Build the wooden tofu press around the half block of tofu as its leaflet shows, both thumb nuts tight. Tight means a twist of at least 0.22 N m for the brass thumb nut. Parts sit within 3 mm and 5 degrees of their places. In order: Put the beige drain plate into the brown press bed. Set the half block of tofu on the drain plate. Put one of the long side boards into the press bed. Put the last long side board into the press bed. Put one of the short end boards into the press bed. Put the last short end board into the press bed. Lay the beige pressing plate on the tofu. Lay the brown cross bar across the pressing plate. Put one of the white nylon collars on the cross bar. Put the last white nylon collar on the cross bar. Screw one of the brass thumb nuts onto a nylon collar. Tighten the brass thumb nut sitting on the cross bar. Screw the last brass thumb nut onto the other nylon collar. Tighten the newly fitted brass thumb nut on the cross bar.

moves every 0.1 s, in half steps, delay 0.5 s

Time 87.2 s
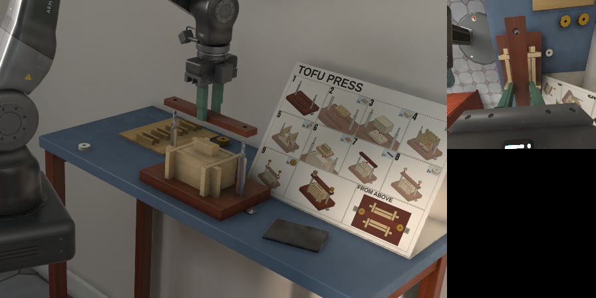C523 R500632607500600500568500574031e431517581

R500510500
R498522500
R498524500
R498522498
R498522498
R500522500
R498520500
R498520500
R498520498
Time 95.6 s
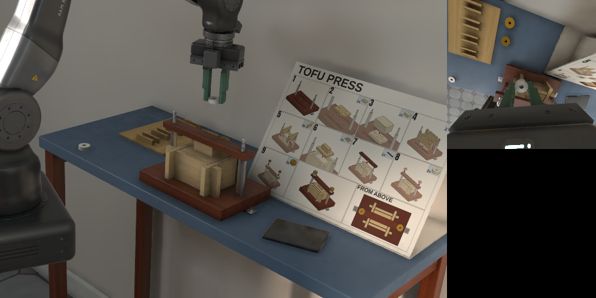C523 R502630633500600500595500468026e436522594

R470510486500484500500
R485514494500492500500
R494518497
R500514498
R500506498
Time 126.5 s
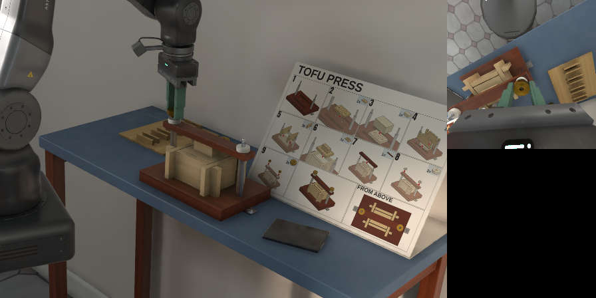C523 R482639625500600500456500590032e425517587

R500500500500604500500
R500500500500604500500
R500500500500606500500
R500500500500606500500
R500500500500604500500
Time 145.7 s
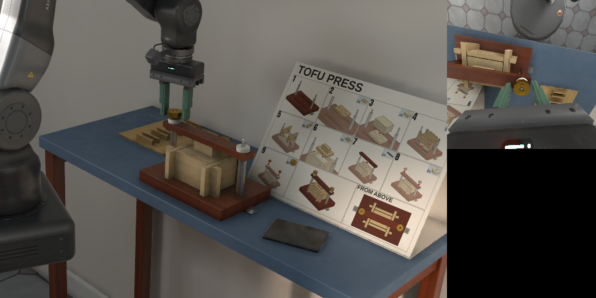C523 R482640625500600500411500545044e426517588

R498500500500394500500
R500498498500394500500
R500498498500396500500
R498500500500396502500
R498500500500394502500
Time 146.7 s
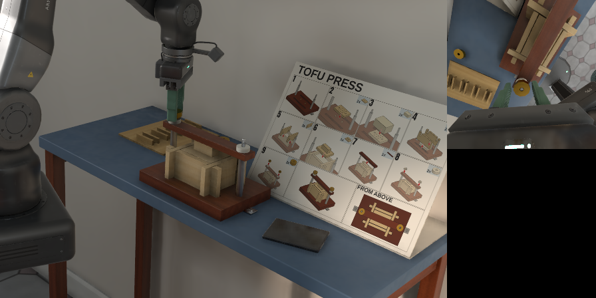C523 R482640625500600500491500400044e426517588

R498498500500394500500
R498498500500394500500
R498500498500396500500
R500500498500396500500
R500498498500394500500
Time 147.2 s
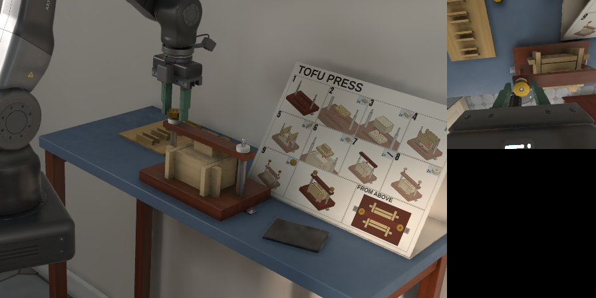C523 R482640625500600500579500439044e426517588

R498498500500394500500
R498500500500396500500
R500500498500396500500
R500498498502396500500
R498498500502396500500
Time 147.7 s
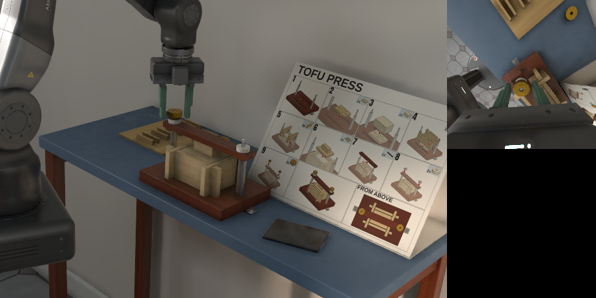C523 R482640625500600500594500535044e426517588

R498500500500394500500
R500500498500404500500
R500498498500444500500
hold
hold
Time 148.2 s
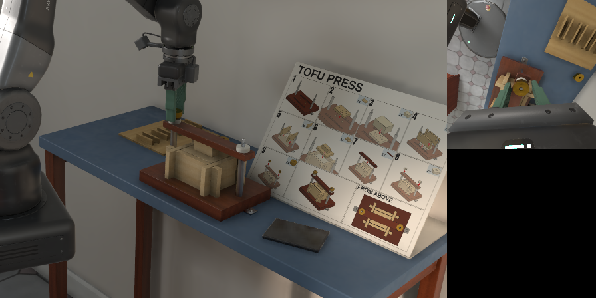C523 R482640625500600500521500598044e426517588

R498500500500500500460
R498500500500500500460
R500500498500500500460
R500500498500500500460
R498498500500500500490
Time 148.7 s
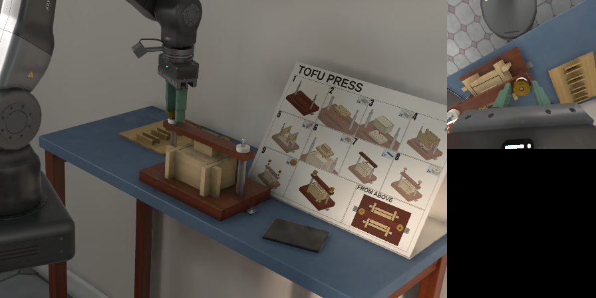C523 R482640625500600500457500590044e426517588

R498498500500500500490
R498500500500510500490
R498500500500548500500
R498500500500586500500
R498500500500600498500
R498500500500602498500
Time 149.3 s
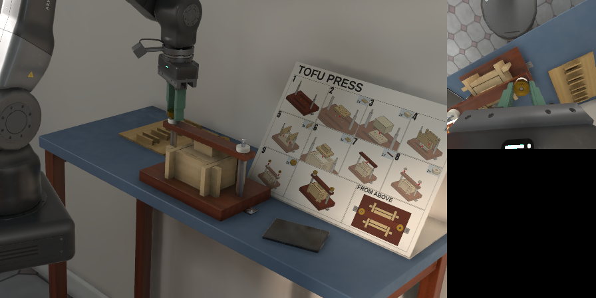C523 R482640625500600500456500590032e426517588

R498500500500602500500
R498500500500604500500
R500500500500604500500
R500500500500602500500
R500500500500602500500
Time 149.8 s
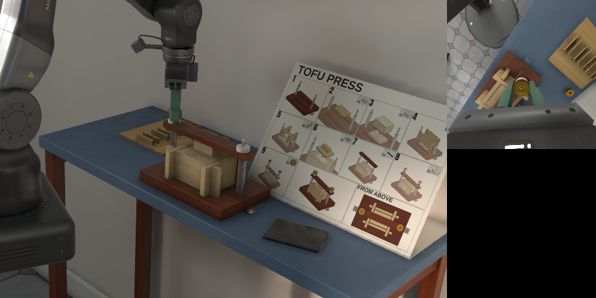C523 R482640625500600500509500600032e426517588

R500500500500602500500
R500500502500602500500
R500500502500604500500
R500500502500604500500
R500500500500602500500
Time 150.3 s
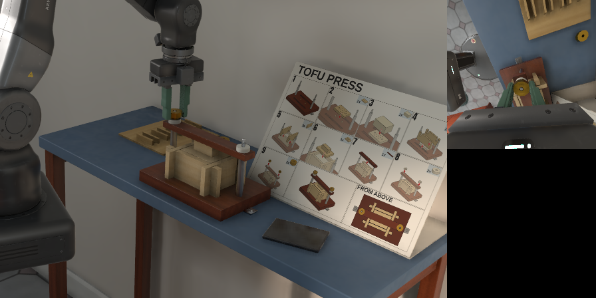C523 R482640624500600500588500548032e426517588

R500500500500602500500
R500500500500602500500
R502500500500602500500
R502500500500602500500
R502500500500602500500
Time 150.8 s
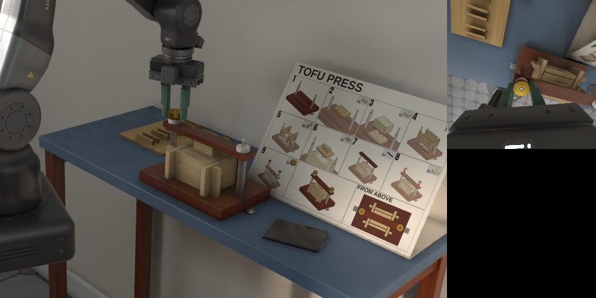C523 R482640624500600500589500454032e426517588

R502500500500598500500
R502500500500582500500
R502500500500568500500
R502500500500562500500
R502500500500560500500
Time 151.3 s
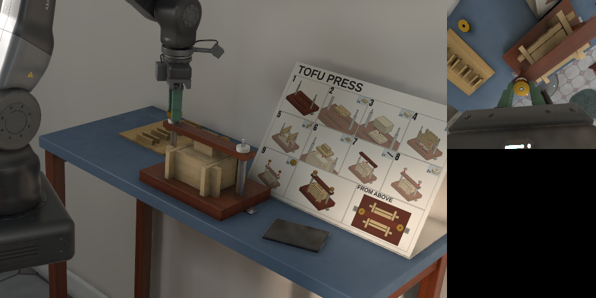C523 R481640625500600500511500401032e426517588

R500500498500560500500
R500500498500556500500
R500500498500540500500
R500500498500524500500
R500498500500514500500
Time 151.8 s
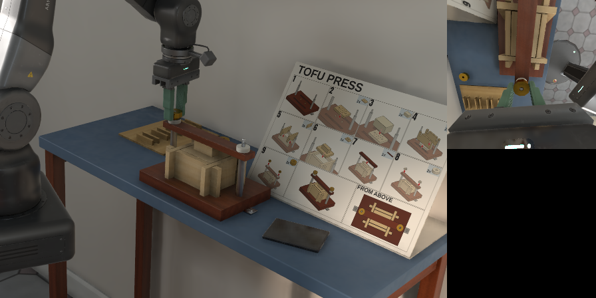C523 R481640625500600500440500420032e426517588

hold
hold
R500498500500504500512
hold
hold
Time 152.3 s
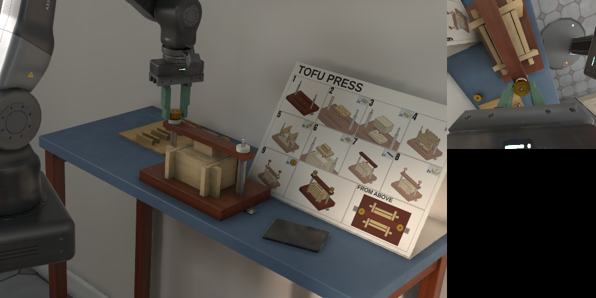C523 R482640625500600500413500451032e426517588

hold
hold
hold
hold
hold
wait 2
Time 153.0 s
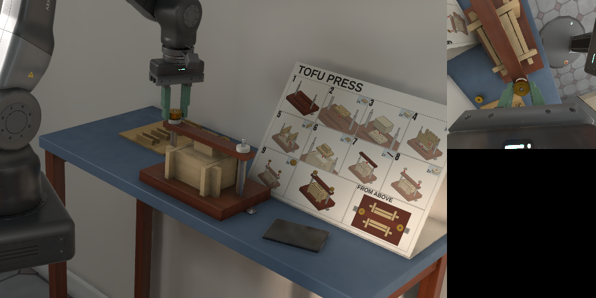C523 R482640625500600500412500453032e426517588

R500476500500498500500
R502452502500496500500
R508456513500484500500
R515472526500472500500
R518484531500466500500
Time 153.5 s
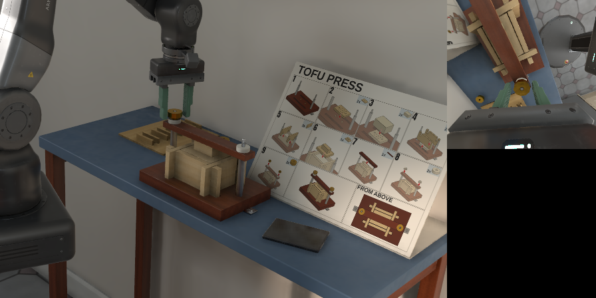C523 R482640625500600500411500454044e426517588

R520488531500464500500
R520492531500464500500
R518494533500466500500
R518496533500466500500
R518496531500464500500
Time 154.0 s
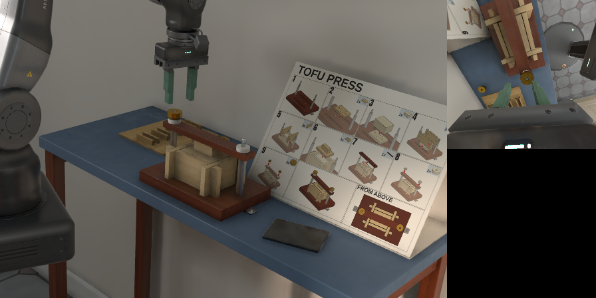C523 R484631629500600500419500441044e424517586

R520496531502464500500
R518498531502466500500
R518498531500466500500
R518498531500464498500
R520498531500464498500
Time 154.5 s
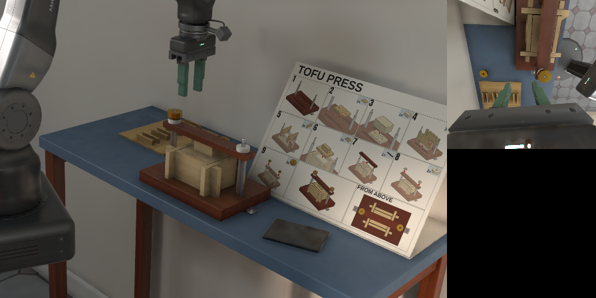C523 R490629638499600499444499417044e428519592

R518500531500466500500
R518500531502466500500
R518502531502466500500
R518504531500466500500
R518508531500464500500
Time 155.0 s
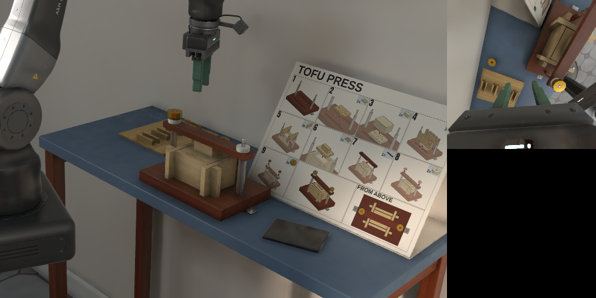C523 R495629647500600500475500403044e432522598

R518510531500464500500
R518514529500466498500
R518520529502466498500
R518526531502464500500
R520536531500464500500
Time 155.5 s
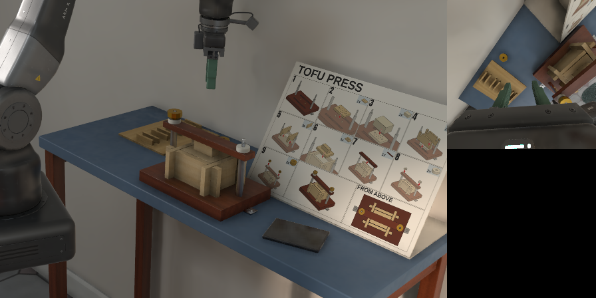C523 R501630656500600500509500400044e437527605

R518546531500466500500
R516564528500468500500
R517580526502470498500
R512588518502478498500
R505584509500486500500
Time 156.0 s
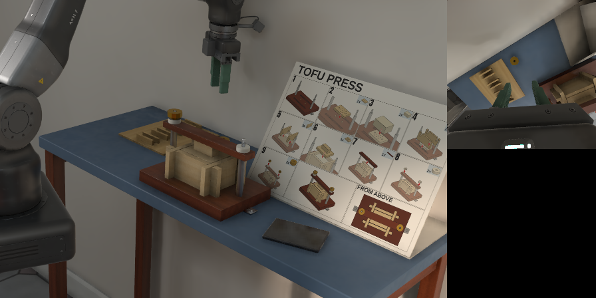C523 R507636665500600500542500409044e443533612

R501566504
R500546500
R498530498
R500520498
R500512498
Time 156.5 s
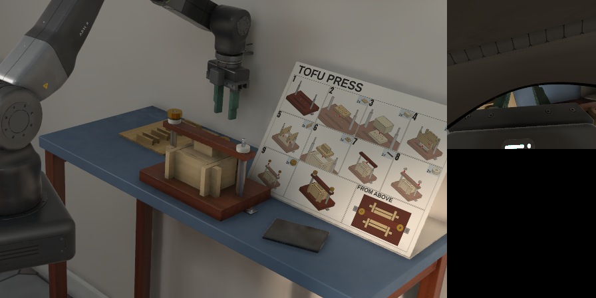C523 R511657672500600500565500424044e451544623

hold
R498500498
hold
hold
hold
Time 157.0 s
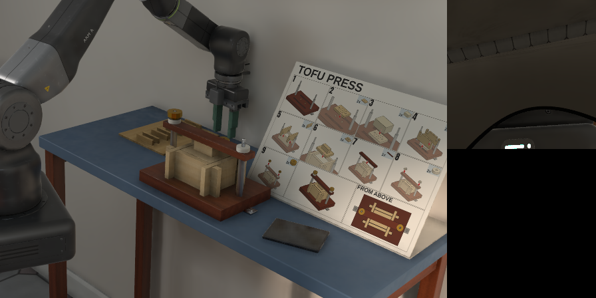C523 R511668673500600500566500425044e455551628

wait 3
R498498498500492500500
R498502498500484500500
R498512498502484500500
R498520498502486500500
R498522498500490500500
R498520498
R498512498
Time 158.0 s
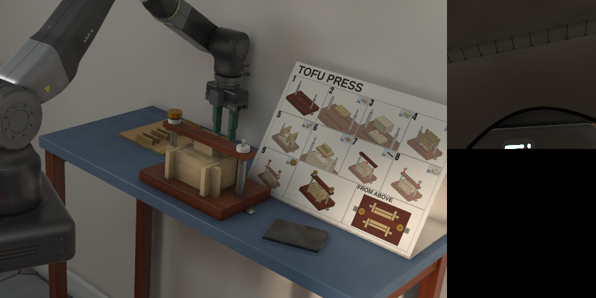C523 R511668673500600500567500426044e455551628

hold
hold
R498498498500500500460
R498498498500500500460
R500498498500500498460
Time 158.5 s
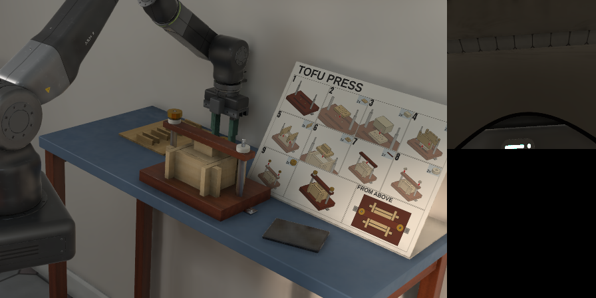C523 R511673673500600500575500434044e456554630

hold
R498498498500500500468
hold
hold
hold
hold
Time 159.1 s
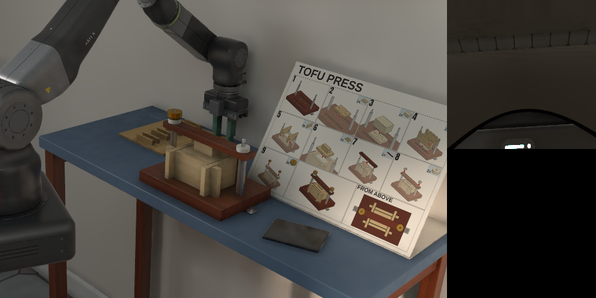C523 R511674673500600500575500434032e456554630

hold
R500474498
R499446496
R499418492500498500500
R500404484500496500500
R502398474500492500500
R503400464500490500500
R505406450500486500500
R506416438500482500500
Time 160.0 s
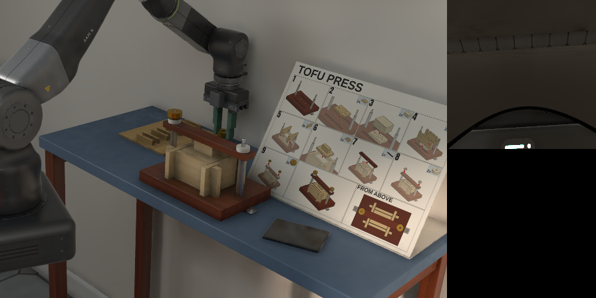C523 R511666673500600500575500434032e454551628

R506428424500478502500
R508442412500476502500
R509456404500472500500
R510470398498470500500
R510482396498470500500
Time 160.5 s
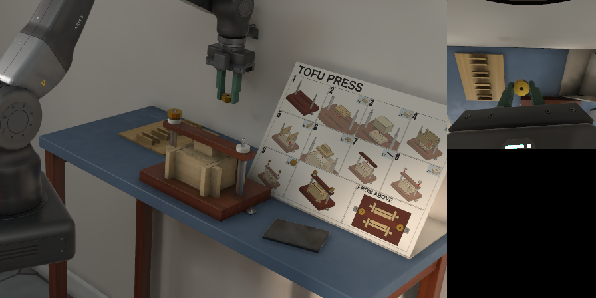C523 R512640663500600500582500442032e448537616

R510492394500470500500
R508496394500468500500
R508498394498468500500
R508500394498470500500
R510500396500470500500
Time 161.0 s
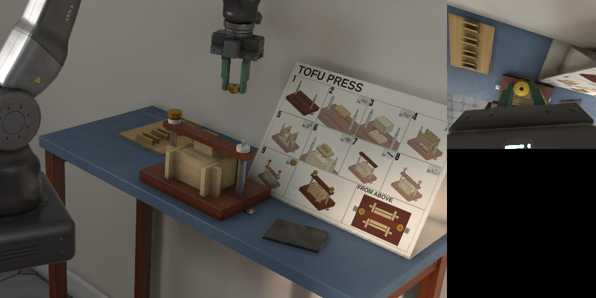C523 R514627638500600500594500465032e443526599

R510502400500470498500
R507502406498472498500
R504506428498480500500
R502508454498486500500
R501512480
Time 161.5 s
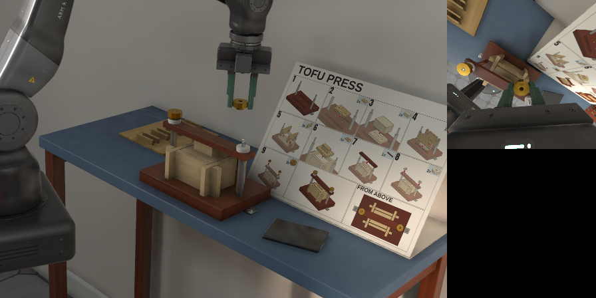C523 R517627609499600500600501494032e441522586

R499516494500498500500
R498512500
R498506500
hold
hold
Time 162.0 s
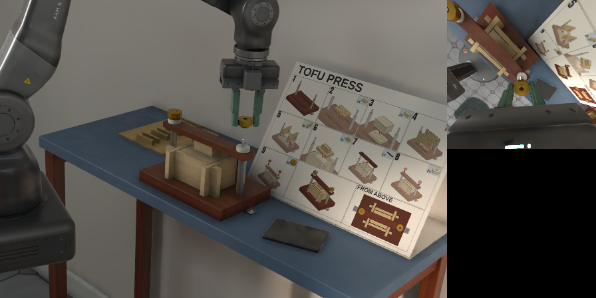C523 R519629589500600500599500515032e442520578

hold
hold
R498498502
hold
R496498501
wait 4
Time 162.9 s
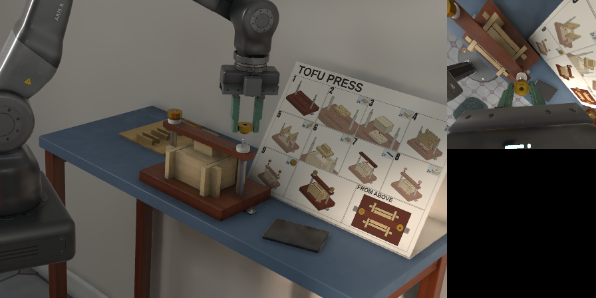C523 R519632589500600500599500515032e443521578

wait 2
R500510500
R500522502
R498524502
R498518500
R498514500
R498512500
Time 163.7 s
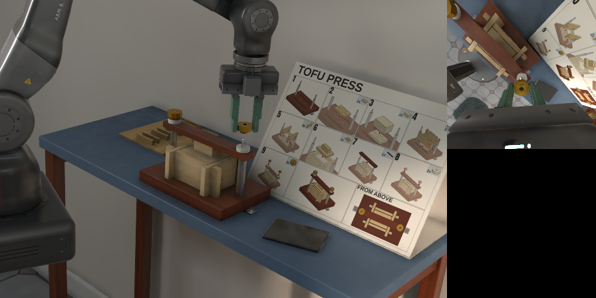C523 R519632590500600500599500515032e443521578

R498508500
hold
hold
R498500500500544500500
R498500500500586500500
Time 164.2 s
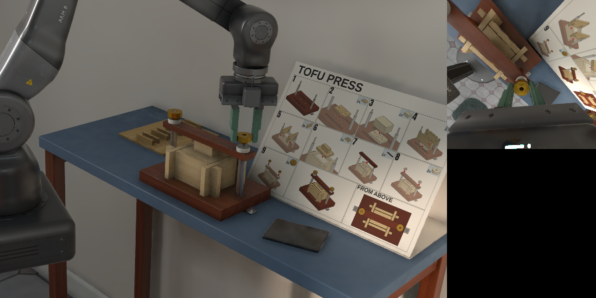C523 R519638590500600500599500515032e446522579

R498500500500598500500
R498500500500600500500
R498500500500600500500
R498500500500600500500
R498500500500600500500
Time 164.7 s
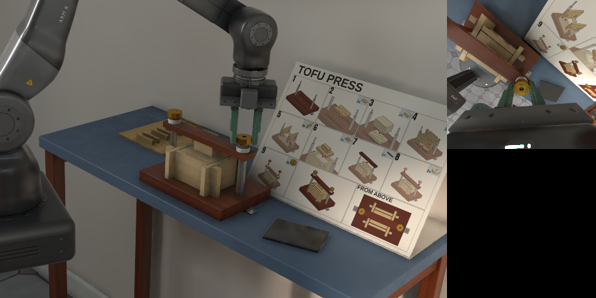C523 R519638590500600500600500492032e447523580

R498500500500600500500
R498500500500602500500
R498500500500602500500
R498500500500600500500
R498500500500600500500
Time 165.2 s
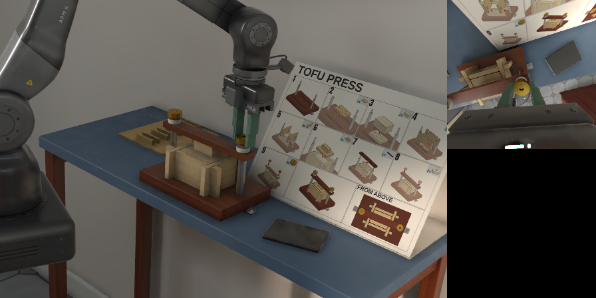C523 R519638590500600500551500414032e447523580

R498500500500600500500
R498500500500600500500
R498500500500600500500
R498500500500600500500
R498500500500600500500
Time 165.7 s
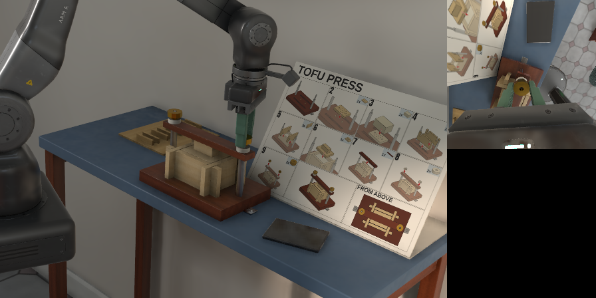C523 R519638590500600500458500409032e447523580

R498500500500600500500
R498500500500600500500
R498500500500602500500
R498500500500602500500
R498500500500592500500
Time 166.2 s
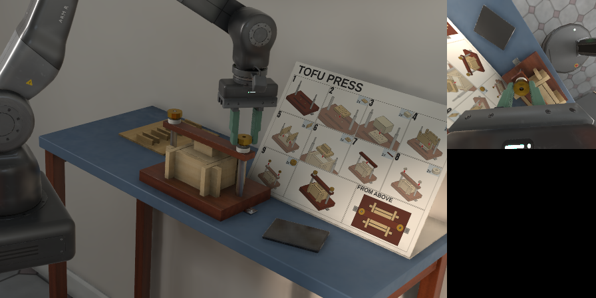C523 R519639590500600500401500483032e447523580

R498500500500556500500
R498500500500520500500
hold
hold
R498500500500500500512
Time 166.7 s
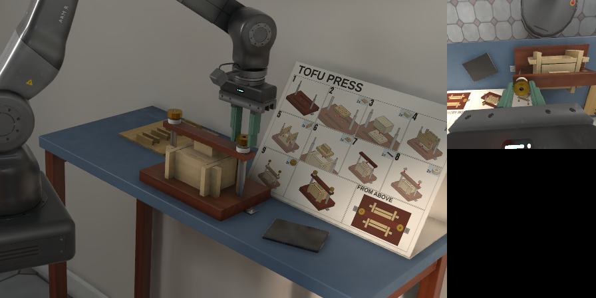C523 R519639590500600500430500571032e447523580

hold
hold
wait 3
R498498500500492500500
R498498500500454500500
R498498500500416500500
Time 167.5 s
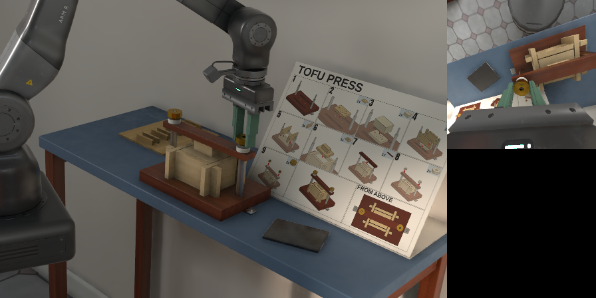C523 R519639590500600500443500582040e447523580

R498500500500400500500
R498500500500396500500
R498498500500394500500
R498498500500394500500
R498498500500396500500
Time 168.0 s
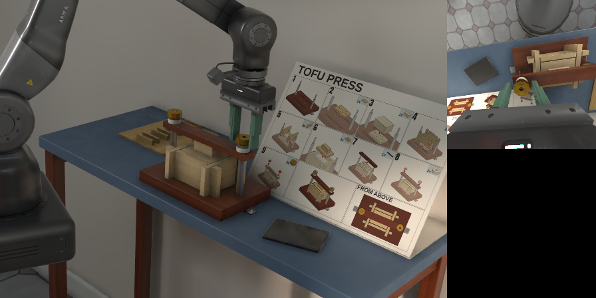C523 R519639590500600500425500566044e447523580

R498498500500396500500
R498498500500394500500
R498500500500394500500
R498500498500396500500
R496498497500396500500
